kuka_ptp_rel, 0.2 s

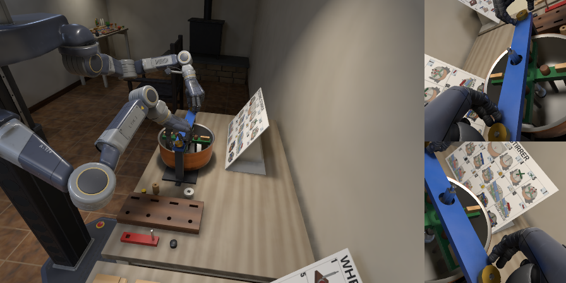R joints 1 64 -72 92 36 -82 47, 455 126 201, 0 0 -100, 83 55 0, 42, tips 15 18 124, 24 75 126, 7 75 126, -10 40 66, -22 39 59. L joints 83 69 -72 78 98 -84 -62, 447 429 200, 0 0 -100, -61 79 0, 42, tips 15 -18 124, 24 -75 125, 6 -76 125, -10 -40 66, -21 -39 59. Torso joints 630. Base. Camera 634 -543 696, -6 82 -57, 99 12 7

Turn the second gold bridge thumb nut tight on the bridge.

R: GRIP(31.9)
R: SET_thumb({thumb_x 0.0, thumb_y 2.0, thumb_z 0.0})
R: SET_index({index_x 0.0, index_y -3.1, index_z 0.0})
R: SET_middle({middle_x 0.0, middle_y -3.1, middle_z 0.0})
L: GRIP(33.1)
L: SET_thumb({thumb_x 0.0, thumb_y -2.0, thumb_z 0.0})
L: SET_index({index_x 0.0, index_y 2.1, index_z 0.0})
L: SET_middle({middle_x 0.0, middle_y 2.0, middle_z 0.0})
